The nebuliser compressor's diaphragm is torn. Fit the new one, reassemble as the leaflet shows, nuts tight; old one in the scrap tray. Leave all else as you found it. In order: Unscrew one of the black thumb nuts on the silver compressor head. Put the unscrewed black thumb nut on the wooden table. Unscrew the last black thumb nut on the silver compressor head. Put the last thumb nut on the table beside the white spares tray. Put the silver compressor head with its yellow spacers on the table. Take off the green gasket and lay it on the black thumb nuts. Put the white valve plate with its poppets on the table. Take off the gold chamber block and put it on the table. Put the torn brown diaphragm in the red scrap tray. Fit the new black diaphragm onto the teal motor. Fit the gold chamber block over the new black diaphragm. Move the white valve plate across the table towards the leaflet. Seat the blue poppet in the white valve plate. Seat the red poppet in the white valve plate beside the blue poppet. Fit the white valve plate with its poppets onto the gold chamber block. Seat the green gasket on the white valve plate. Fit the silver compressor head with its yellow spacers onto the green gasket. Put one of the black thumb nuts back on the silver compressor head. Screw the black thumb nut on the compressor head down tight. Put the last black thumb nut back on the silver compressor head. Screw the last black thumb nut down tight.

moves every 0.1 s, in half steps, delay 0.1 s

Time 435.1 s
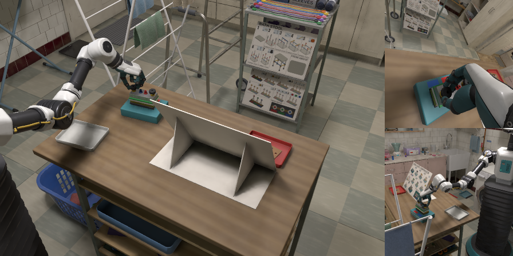C541 R437715568499600500595501530019t514530624i524563624m506564624r490541557l478541552e384687488

R500494496500500500500t501497500i500504500m500504500
R498494496500480500500t501497500i500505500m500504500
R498494496500440500500i500502500m500502500
R498494496500404500500t500498500i500501500m500501500r500500501l500500501
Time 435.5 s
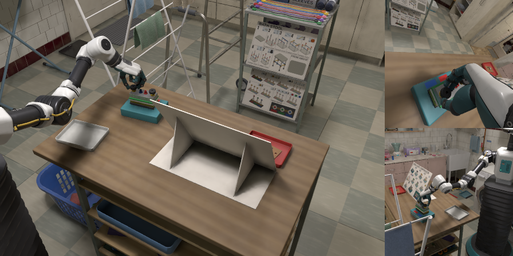C541 R437715568500600500596500527026t514526624i524567624m506568624r490541557l478541552e383686489

R498494496500384500500i500501500m500501500r500500503
R498494498500378500500i500502501m501502501r500499503l501498505
R498494498502380502500t501499500r500499507
R496496498502386502500l500499502
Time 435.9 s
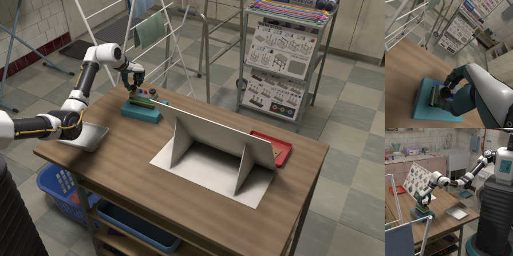C541 R437715568501600499552501585030t514524624i524569625m506569625r490541559l478540554e393694479

R496496500502400502500l500500502
R496498498502412502500r500500502
R498498498500422502500t500501500i500498500m500499500l501500503
R498496498500442502500t500504500i500495500m500495500
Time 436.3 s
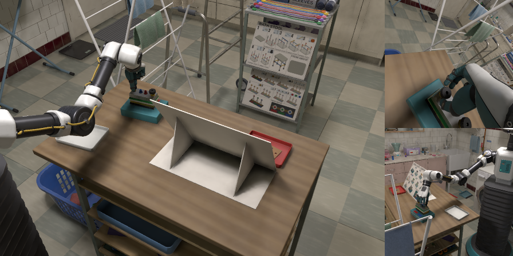C541 R437715568501600499483501599031t515524624i524570625m507570625r490540565l478539557e404686479

Ri500495500
R496496496502498500500t500504500i500495500m500495500
R496496494502506500500t500502500i499499500m500499500
R498498496500526500500t501510497i499496498m500497498r500501498l500500499
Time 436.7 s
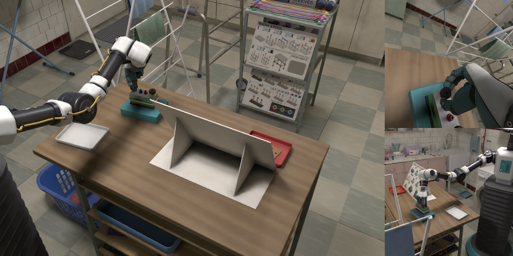C541 R437715568500600500459500591023t515526624i524565626m507565625r490540566l479539559e405678482

R498498498500558500500t502518494i498492497m499492496r500500497l500500497
R496496498500582500500t502521493i498489496m499489495r500500497
R496496498500596500500m499491497r500500497l501500497
R498496498500606498500t503520494i499488497m500490497r500500497
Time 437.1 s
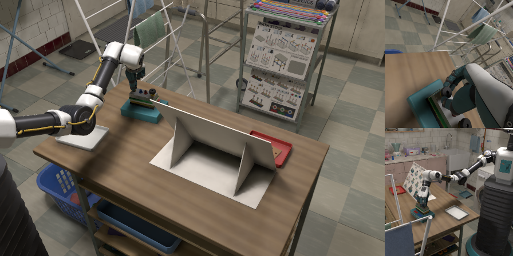C541 R437715568500600500493500600019t515530623i523564625m506564624r490540563l479539557e403688478

R498496498500612498500r500500497l501501498
R498496498500618498500m500490496r500500497l500500498
R498496498500618498500
R498496498498616498500r500501497l500500498
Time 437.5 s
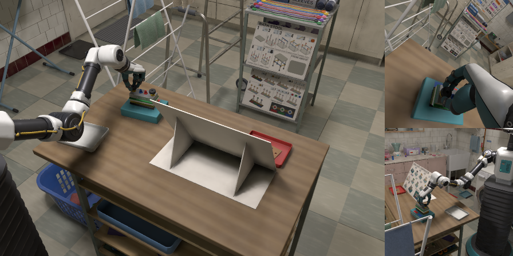C541 R437715568499600500565500576018t514530624i525563625m506563625r490540560l479540554e391694480

R498496498498594498500t502513497i498494498m500494498r500500499
R498494498498552498500t501502500i500499500m500499500r500500501l500500501
Rt501499500i500502500m500502500
R498494496500498500500t502497500i500504500m500504500
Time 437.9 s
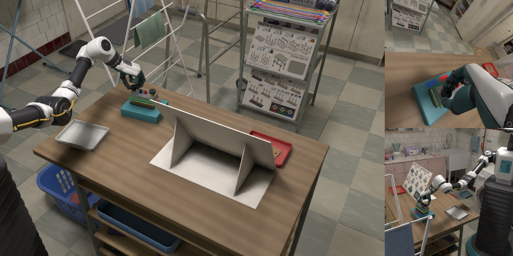C541 R437715568500600500597500523020t512529624i524563625m506564625r491540558l479540553e383685489

R498494496500480500500t502495500i500507500m500505500r500500502l500500501
R498492498500442500500i500507500r500500503l500500502
R498492498500404500500i499504500m500503500r500500504
R500494496500382500500l500500502
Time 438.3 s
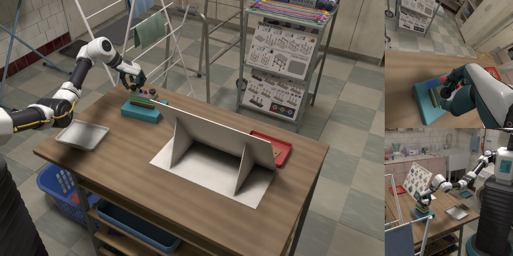C541 R437715568500600500592500539030t514524624i525569625m506569625r491540561l478540555e384688487

R500494496500378500500r499501503l500500502
R498496498502380500500r500500502
R496496498502386502500t501500500r500500502l500500502
R496496498502398502500
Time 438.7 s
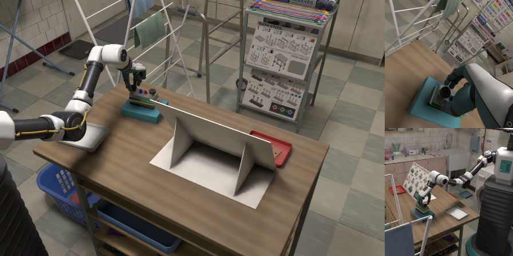C541 R437715568501600499534501594033t514523624i524571625m506570625r490540565l478540557e397693478

R496496498502412502500
R498498498500420502500m500499500l501499501
R498496498500442502500t500504500i500496500m500495500
hold
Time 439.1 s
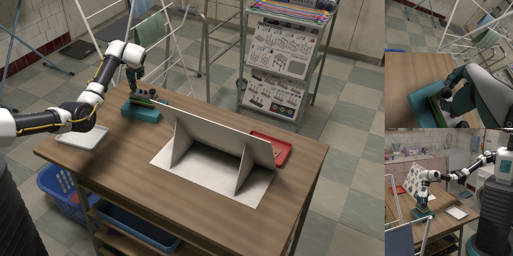C541 R437716568501600499470501595033t515523624i524571625m506570625r490540566l478539559e405682481

R496496496502496500500t500504500i500496500m500495500
R496496496502504500500t500503500i500495500m500496500
R498496496500526500500t500503500
R498496498500560500500t500499500i500499500m500499500
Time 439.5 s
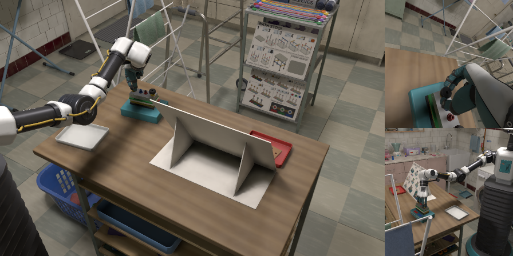C541 R437715568500600500460500592023t515527624i524566625m506565625r490540566l479539559e405679482

R496498498500584500500t501507498i499497499m500496498r500500499l500501499
R496498496500598500500t502515496i499493498m500493497r500500497l500500498
R498496498500604500500t503524492i499489496m499489495l501500497
R498496498500612498500t504522493m499488495r500500497l501500497
